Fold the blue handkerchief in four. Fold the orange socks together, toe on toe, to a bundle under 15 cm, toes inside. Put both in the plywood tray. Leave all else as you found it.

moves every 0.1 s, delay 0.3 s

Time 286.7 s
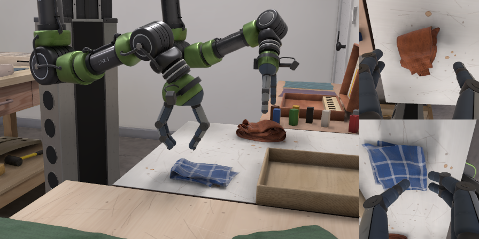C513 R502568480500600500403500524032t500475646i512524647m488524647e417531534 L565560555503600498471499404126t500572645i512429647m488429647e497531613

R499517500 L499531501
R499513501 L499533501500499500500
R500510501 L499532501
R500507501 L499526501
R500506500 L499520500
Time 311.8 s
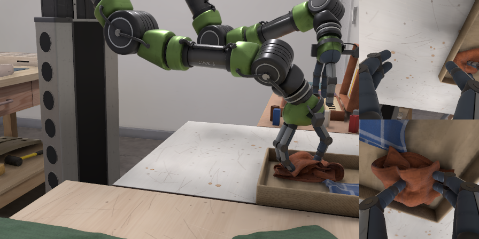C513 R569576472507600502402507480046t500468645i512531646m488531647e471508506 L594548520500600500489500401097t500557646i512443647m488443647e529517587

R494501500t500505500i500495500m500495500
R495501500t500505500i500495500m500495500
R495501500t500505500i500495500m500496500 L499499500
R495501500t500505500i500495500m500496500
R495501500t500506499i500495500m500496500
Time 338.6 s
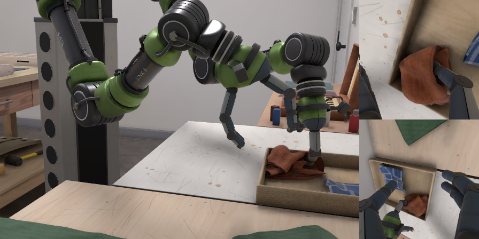C513 R539548433536593490407537509079t500451645i512548647m488548647e453549494 L573574480507596529504528404105t500522645i512401632m488400631e525532555

L501492483
L500490484499501500500
L500483487496502501500
L500476489492504502500
L501469494489505503500
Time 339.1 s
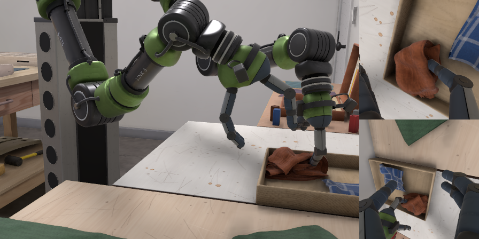C513 R539548433536593490407537509079t500451645i512548647m488548647e453549494 L574572473507596529504528404105t500522645i512401632m488400631e527526550

L501463499487506504500
L501459506486507505500
L501457512485507505500
L501462513487507504500
L501472512490505503500
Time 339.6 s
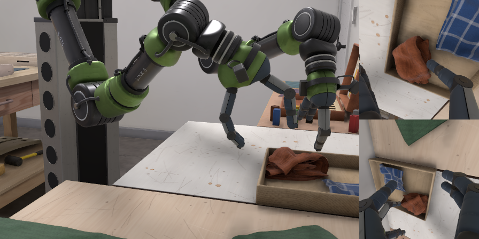C513 R539548433536593490407537509079t500451645i512548647m488548647e453549494 L574560469505599516497516401105t500522645i512401632m488400631e528524550

L500483508494503502500
hold
hold
hold
hold
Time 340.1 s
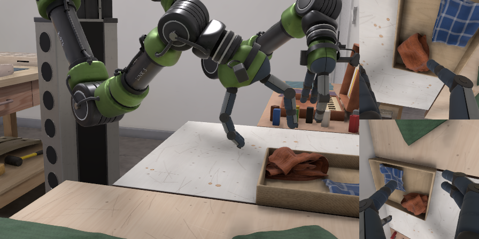C513 R539548433536593490407537509079t500451645i512548647m488548647e453549494 L574548473501600500489500401105t500522645i512401632m488400631e531529555

L501506499503499499500
L502514497506497498500
L504525494510494497500
L505534492514491495500
L507540490516489494500
L506542491517489494500
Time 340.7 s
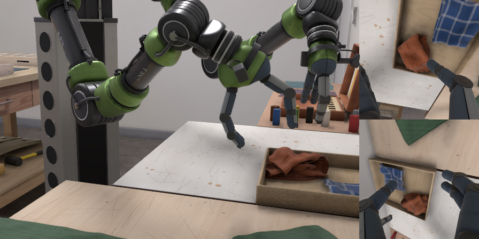C513 R539548433536593490407537509079t500451645i512548647m488548647e453549494 L575550473501600503490503401105t500522645i512401632m488400631e531528555

L505537494513492495500
L503530497508495496500
L502525500
L501522501501499499500
L500519502
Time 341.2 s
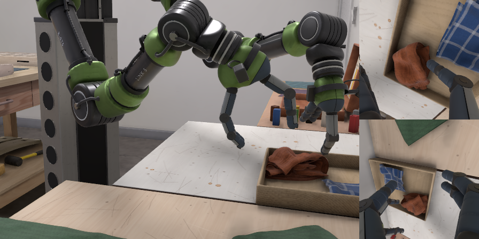C513 R539548433536593490407537509079t500451645i512548647m488548647e453549494 L578566469506597525505525403105t500522645i512401632m488400631e530519547

L500516502
L499513503
L499510504
L499506507
L498503509
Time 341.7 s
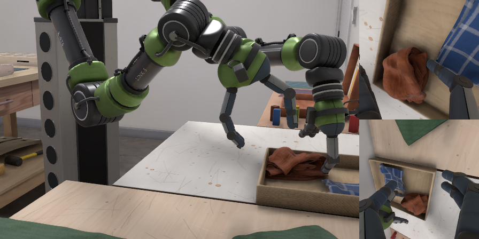C513 R539548433536593490407537509079t500451645i512548647m488548647e453549494 L578575469507596528508528404105t500522645i512401632m488400631e530517545

L497500511
L497499513
L497498513
L496499513
L496499512
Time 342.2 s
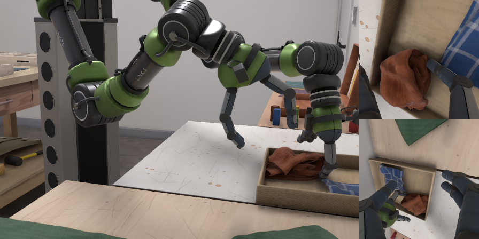C513 R539548433536593490407537509079t500451645i512548647m488548647e453549494 L578578471507596528507528404105t500522645i512401632m488400631e529521548

L496499512
L497498512
L497498513
L497498513
L496499512
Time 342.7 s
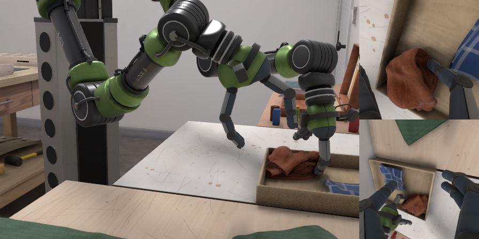C513 R539548433536593490407537509079t500451645i512548647m488548647e453549494 L577578476507596528507527404105t500522645i512401632m488400631e527527552

L496498511
L497499511
L498498508
hold
hold
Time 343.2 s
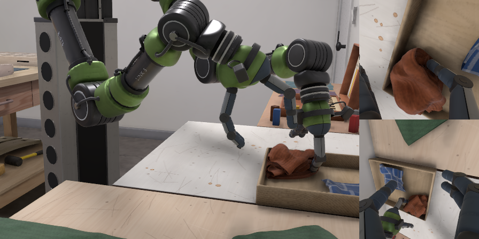C513 R539548433536593490407537509079t500451645i512548647m488548647e453549494 L575578480507596528507527404105t500522645i512401632m488400631e526532555

hold
L500498499
L501496497
L502495495
L503494493
L503494491
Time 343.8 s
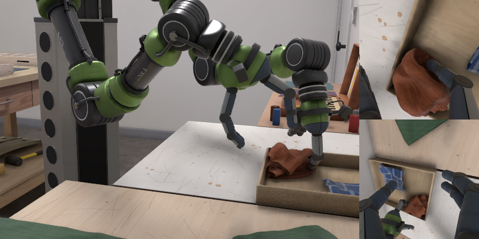C513 R539548433536593490407537509079t500451645i512548647m488548647e453549494 L575577482507596528508528404105t500522645i512401632m488399631e526534556

L504493488
L504494487
L504493487
L504491488499501500500
L503486489497502500500
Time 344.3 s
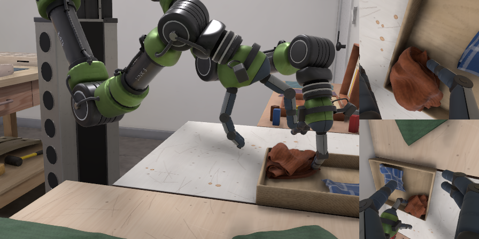C513 R539548433536593490407537509079t500451645i512548647m488548647e453549494 L576576478507596528507528404105t500522645i512401632m488399631e527529553

L502478491494503501500
L500470494491505503500
L498463498489507504500
L496460503488508504500
L494457509487508505500
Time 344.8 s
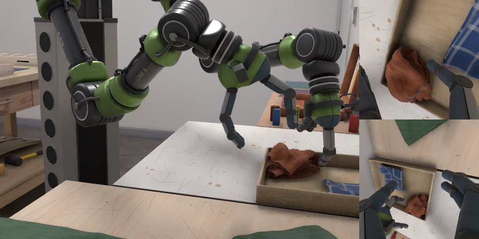C513 R539548433536593490407537509079t500451645i512548647m488548647e453549494 L578571472507596526506525403105t500522645i512401632m488399631e529524549

L494457513486508505500
L494464514488507504500
L495473511491505503500
L497484507
hold
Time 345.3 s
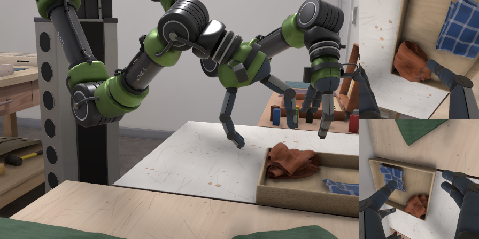C513 R539548433536593490407537509079t500451645i512548647m488548647e453549494 L576555473503600508494508400105t500522645i512401632m488399631e531528554

L499497502500501501500
hold
hold
hold
Lt500535500i500538515m500539516
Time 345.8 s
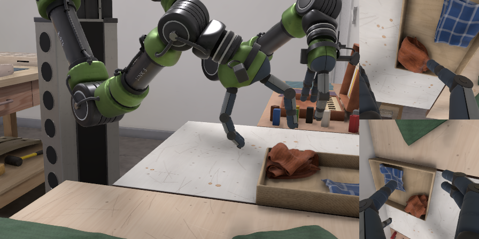C513 R539548433536593490407537509079t500451645i512548647m488548647e453549494 L575548475500600500490500401105t500522645i512401632m488399631e532530557

Lt500542501i500532515m500534516
Lt500545499i500519510m500522511
Lt500524499i500500503m500500502
Li500496500m500496500
Lt500505499i500499500
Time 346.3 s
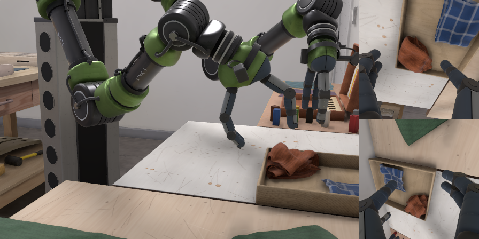C513 R539548433536593490407537509079t500451645i512548647m488548647e453549494 L575548475500600500489500401109t500555647i512429646m488429646e532530557

hold
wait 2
L494502501502500499500
L486506500505500499500
L474512499510500498500
L464518498514500498500
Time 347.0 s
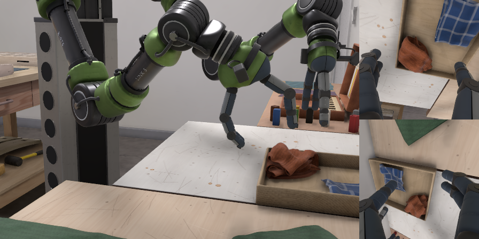C513 R539548433536593490407537509079t500451645i512548647m488548647e453549494 L575548475500600500489500401126t500575646i512426647m488426646e532530557

L456522498517500498500
L454524498517500498500
L460525499515500498500
L470524500512500498500
L481524501
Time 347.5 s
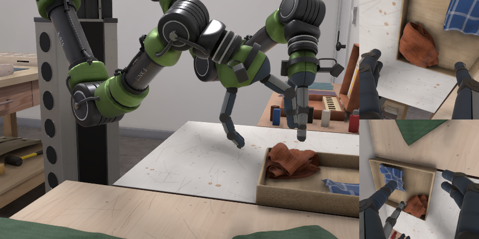C513 R539548433536593490407537509079t500451645i512548647m488548647e453549494 L563555475502598517489517402126t500575646i512426647m488426646e526530553

L489524502504500499500
L495524502
L497523503
L499520503
L499516504
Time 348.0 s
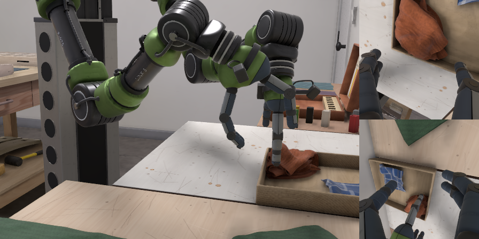C513 R539548433536593490407537509079t500451645i512548647m488548647e453549494 L552565475505595531490531405126t500575646i512426647m488426646e518531550

L500513504
L500510506
L501507508
L502503510
L503501512
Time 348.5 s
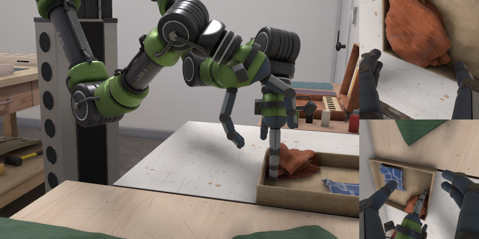C513 R539548433536593490407537509079t500451645i512548647m488548647e453549494 L552573476505595531490531406126t500575646i512426647m488426646e517534552

L503500513
L503500513
L503499513
L503499514
L503499513
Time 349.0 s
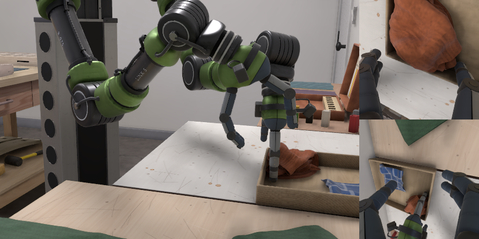C513 R539548433536593490407537509079t500451645i512548647m488548647e453549494 L553574480505595531490531405126t500575646i512426647m488426646e517537555

L502499513
L502499511
L500499504
L499497496
L497496489
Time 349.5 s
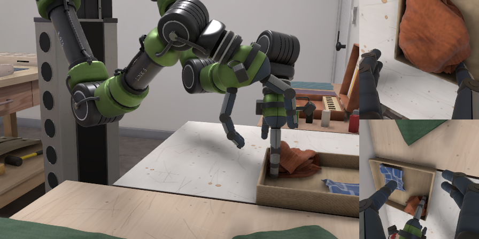C513 R539548433536593490407537509079t500451645i512548647m488548647e453549494 L554574485505595531490531405126t500575646i512426647m488426646e517540559

L496492487
L497482489
L499471493
L503462496499500500500
L507458498498500501500
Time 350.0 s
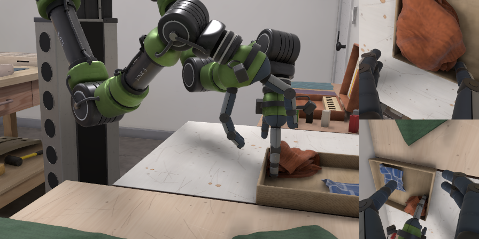C513 R539548433536593490407537509079t500451645i512548647m488548647e453549494 L554573482505595531490531406126t500575646i512426647m488426646e517539557

L519457499492500501500
L530459500485500502500
L539461501481500503500
L542464502480500503500
L536470501483500502500
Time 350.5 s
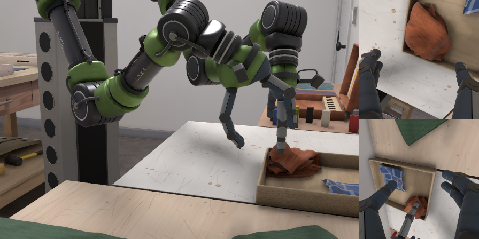C513 R538548433536593490407537509079t500451645i512548647m488548647e453549494 L557557480504597526489526404126t500575646i512426647m488426646e520533553

L527478501487500501500
L515487500492500501500
hold
hold
hold
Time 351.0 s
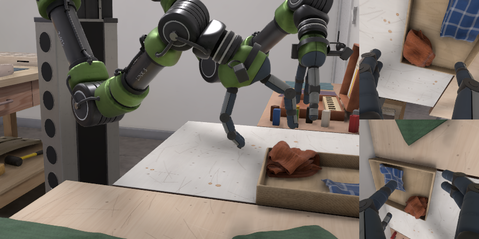C513 R539548433536593490407537509079t500451645i512548647m488548647e453549494 L572545479501600502489502401126t500575646i512426647m488426646e530532557

R505502506501501502500t500504500i500496500m500496500 L501501504501500500500
R511506512501502505500t500505500i500495500m500490500 L502503507502499500500
R522512521503503510500t500505500i500495500m500495500 L505507511504499499500
R530517529504504514500t500505500i500495500m500495500 L508510515506499499500
R536521535505505517500t500505500i500495500m500497500 L511513519507499499500
R538523537505506518500t500501500i500499500m500499500 L513515522508499499500
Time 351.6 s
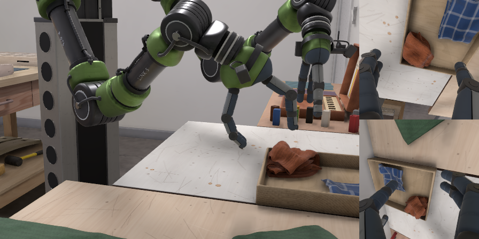C513 R540549434534594490407535510073t500454645i512545647m488544647e454548494 L573544479500600501489501401126t500575646i512426647m488426646e531531558

R537524536506506518500t500505500i500496500m500495500 L513516523509499499500
R533524533505505516500t500502500i500498500m500499500 L512516523509499498500
R525524526504503512500t500507499i500495499m500495499 L512516522509499498500
R516523519t500499500i500499500m500501500 L512517523509499498500
R507523512t500499500m500501500 L512517523509499499500
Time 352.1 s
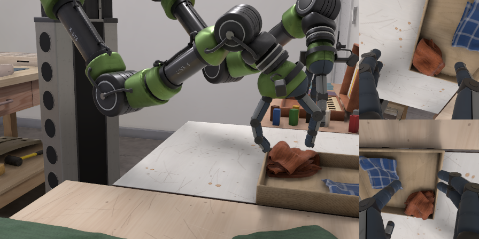C513 R554558447511599496402511518063t500459645i512540647m488539647e467542498 L578550487502599511491511401126t500575646i512426647m488426646e532533560

R502524509 L512517522509499499500
R501525507500501500500 L511515520508499499500
R500525506 L509514517507500498500
R500523506 L506513512505500499500
R499519506 L503513508
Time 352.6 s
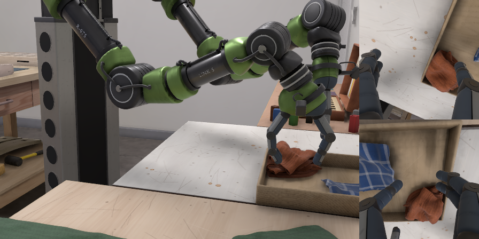C513 R561567454500600500402500521059t500461645i512538647m488537647e473539501 L583557495503597522492523403126t500575646i512426647m488426646e533534562

R499515506 L501512505
R499511507 L499512503
R500508508 L498511502
R501504509 L498510502
R501501507 L497509501
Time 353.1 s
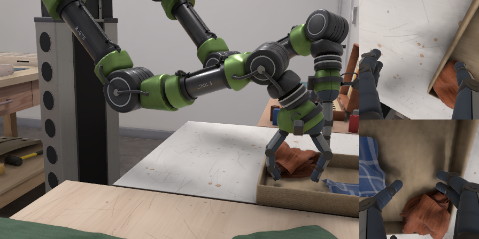C513 R561578457500600500402500522059t500461645i512538647m488538647e471542503 L586563501504595530493531405126t500575646i512426647m488426646e533535564

L496510502
L494511502
L493511502
L491508501
L489505500
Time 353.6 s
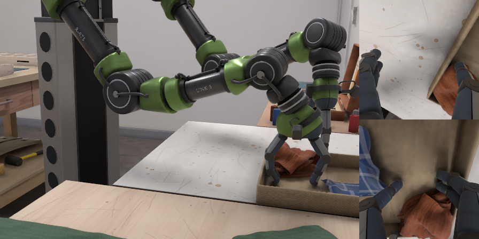C513 R562580460500600500402500522059t500461645i512538647m488538647e470543505 L586568502504595530493531405126t500575646i512426647m488426646e532537565

L488502497
L488501494
L488500492
L489500490
L490499489
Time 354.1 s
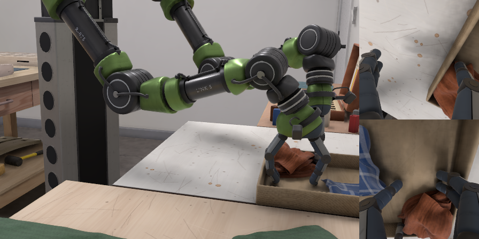C513 R562580460500600500402500522059t500461645i512538647m488538647e470543505 L582572502504595530493530405126t500575646i512426647m488426646e529540566

L490499489
L490499490
L491499491
L494499494
hold
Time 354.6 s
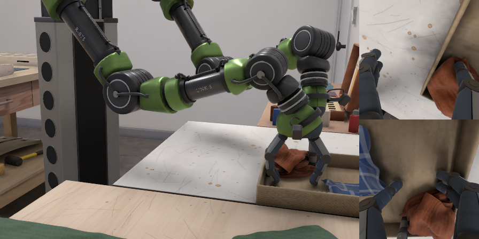C513 R562580460500600500402500522059t500461645i512538647m488538647e470543505 L578572497504595530493531405126t500575646i512426647m488426646e528539564

hold
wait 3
R499498498 L502498500
R499495495 L505497500
R499490494 L508495500
R499485494 L509494501
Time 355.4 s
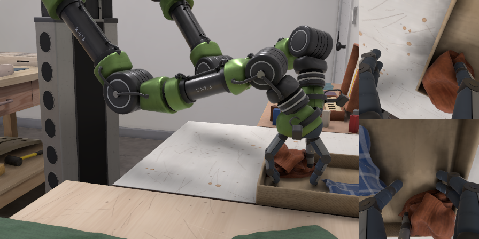C513 R562580460500600500402500522059t500461645i512538647m488538647e470543505 L576572495504595530493531405126t500575646i512426647m488426646e527539563

R498476495 L509490501
R496468494 L508485501
R493463491499499498500 L507479500
R487462486498498495500 L505475499
R478465478497497491500 L502471496496500500500
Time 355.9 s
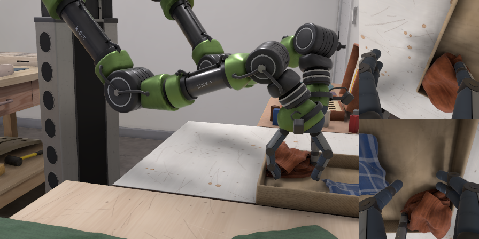C513 R561576457500600500402500522059t500461645i512538647m488538647e471541503 L579570495504595530493531405126t500575646i512426647m488426646e529537562

R469468471496496487500 L497468492492501501500
R464469465495496484500 L491466487488501502500
R461471463494495483500 L487465483485502502500
R462472464494495483500 L485465481483502502500
R465475467494496485500 L485468482483502503500
